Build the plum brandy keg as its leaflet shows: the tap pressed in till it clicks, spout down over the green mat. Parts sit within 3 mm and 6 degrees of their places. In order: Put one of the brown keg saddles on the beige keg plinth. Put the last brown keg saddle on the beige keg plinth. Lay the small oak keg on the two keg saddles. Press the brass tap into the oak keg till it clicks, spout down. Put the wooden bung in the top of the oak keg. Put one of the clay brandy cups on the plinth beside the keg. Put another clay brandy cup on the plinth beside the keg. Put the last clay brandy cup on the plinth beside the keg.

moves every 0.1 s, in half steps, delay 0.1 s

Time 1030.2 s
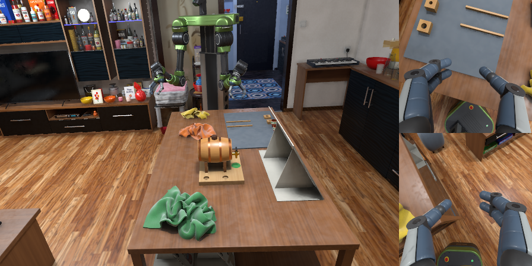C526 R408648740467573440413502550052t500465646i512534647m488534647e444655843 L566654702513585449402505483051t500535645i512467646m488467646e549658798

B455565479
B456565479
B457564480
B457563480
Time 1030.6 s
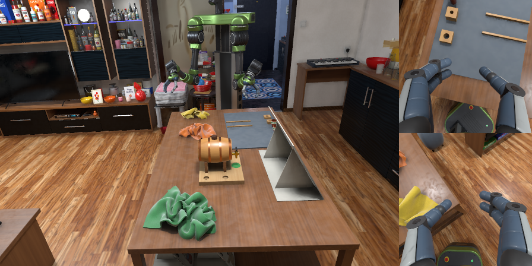C526 R434648746464573442416502555052t500465646i512534647m488534647e477655847 L590654699510585448401504489051t500535645i512467646m488467646e579658797

B458562480
B459561481
B460559482
B461557482
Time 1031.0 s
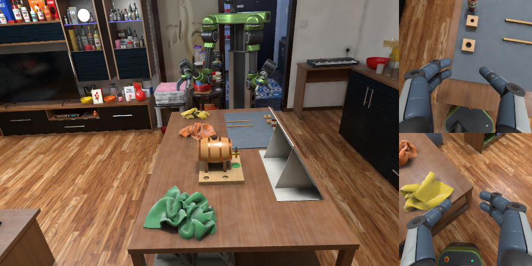C526 R460648751461573444419502559052t500465646i512534647m488534647e508655849 L613654695507585448400504494051t500535645i512467646m488467646e607658793

B463555482
B464553483
B466550484
B468547485
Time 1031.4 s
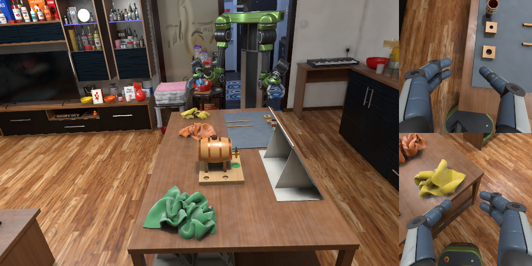C526 R482648753458573447423502563052t500465646i512534647m488534647e536655849 L632654690504585447400504500051t500535645i512467646m488467646e632658788

B470545486
B471542487
B473539487
B475535488
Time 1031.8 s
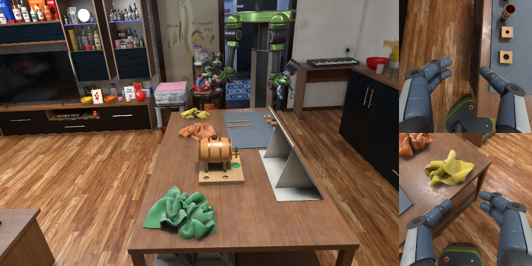C526 R500648755456573448425502566052t500465646i512534647m488534647e559655848 L648655685502585447400504504051t500535645i512467646m488467646e652658783

B478532490
B480529491
B482526492
B485522493
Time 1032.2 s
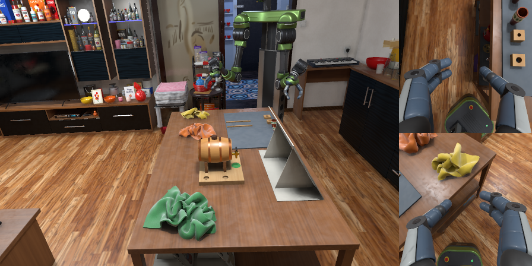C526 R514648756454573450427502569052t500465646i512534647m488534647e575655847 L659654682500585447400504507051t500535645i512467646m488467646e667658779

B488518494
B490514495
B492511497
B495507498
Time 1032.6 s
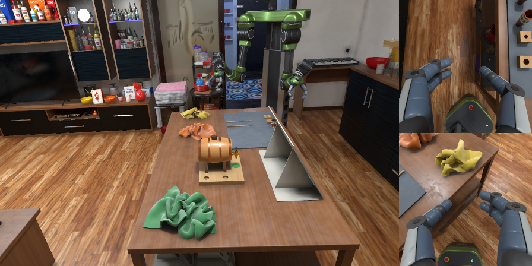C526 R521648756453573450428502570052t500465646i512534647m488534647e585655847 L665655680499585447400504508051t500535645i512467646m488467646e675658777

hold
B499504498
B499511494
B498520489
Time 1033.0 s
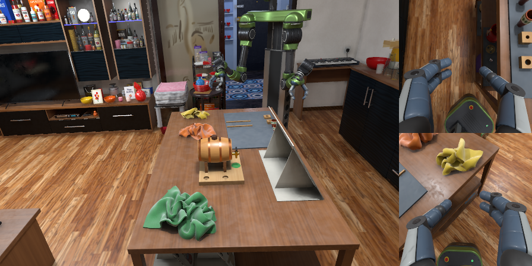C526 R522648756453573451429502570052t500465646i512534647m488534647e587655846 L665654679499585447400505509051t500535645i512467646m488467646e677658776

B496529484
B495537480
B495545475
B494552472
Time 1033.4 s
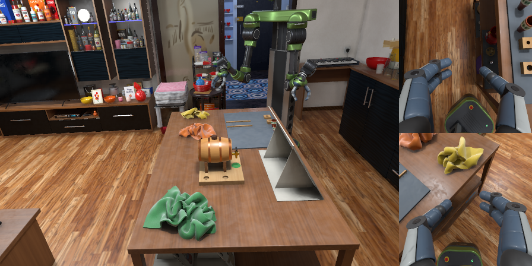C526 R528648754451573453432502573052t500465646i512534647m488534647e596655842 L668654670497585447401505514051t500535645i512467646m488467646e683658768

B494558468
B493563466
B493567463
B493570462
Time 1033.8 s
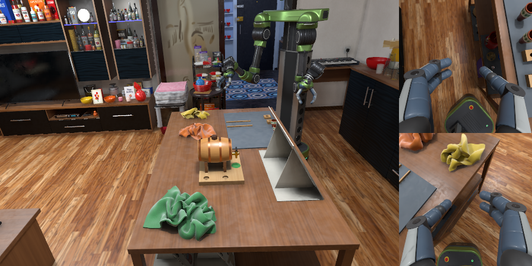C526 R539648749447573458439502579052t500465646i512534647m488534647e614655831 L670654653492585448403505523051t500535645i512467646m488467646e694658750

B493571461
B493572461
B493572461
B493570461
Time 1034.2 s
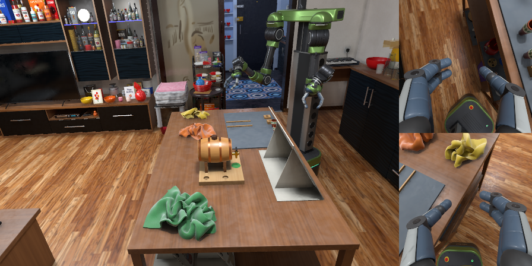C526 R552648742442573464449502586052t500465646i512534647m488534647e635655815 L671654631486585449406505534051t500535645i512467646m488467646e706658725

B493567463
B493563465
B494558468
B494552471
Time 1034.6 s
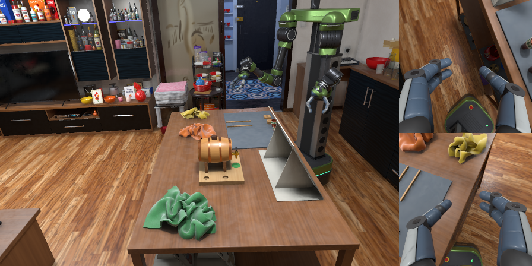C526 R563648734439573470458502591052t500465646i512534647m488534647e654655798 L670655611481585451410504543051t500535645i512467646m488467646e714658701

B495546475
B495538479
B496530484
B497521488
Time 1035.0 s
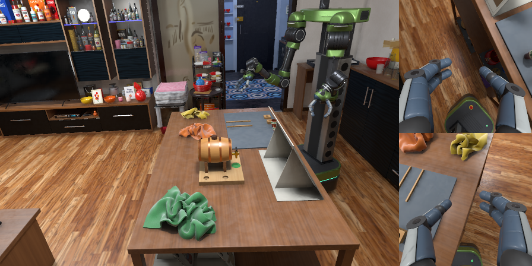C526 R569648728437573475464501593052t500465646i512534647m488534647e665655784 L668655599477585452413504549051t500535645i512467646m488467646e718658684

B499513493
B500506497
B500507497
B500515493
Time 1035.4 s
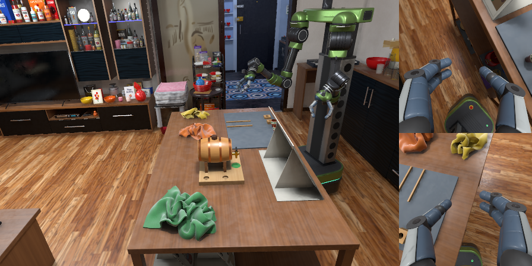C526 R571648727436573476466502594052t500465646i512534647m488534647e669655780 L667654595476585453414504551051t500535645i512467646m488467646e719658678

B500526488
B501536484
B501545480
B502553477
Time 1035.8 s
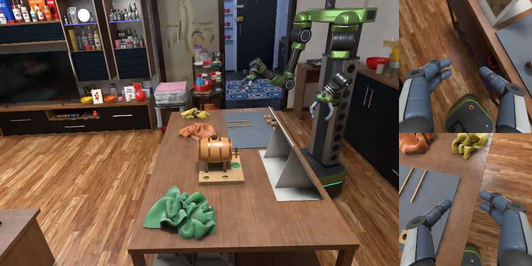C526 R574648722435573478470502595052t500465646i512534647m488534647e673655773 L665654587475585453416505554051t500535645i512467646m488467646e720658669

B502558474
B502563471
B502566469
B503569469
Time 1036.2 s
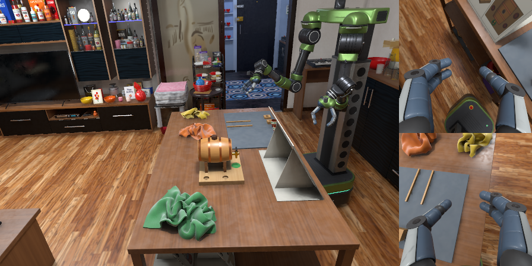C526 R578648710434573483477502597052t500465646i512534647m488534647e681655753 L658654568471585456421505560051t500535645i512467646m488467646e720658647

B503570469
B503570469
B502567469
B502564471
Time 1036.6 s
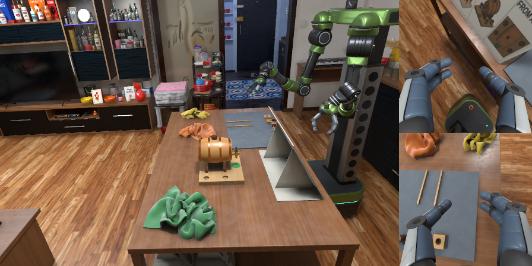C526 R582648694433573489486502599052t500465646i512534647m488534647e688655729 L649655546467585459426504567051t500535645i512467646m488467646e718658619

B502559473
B502552476
B501544479
B501537484
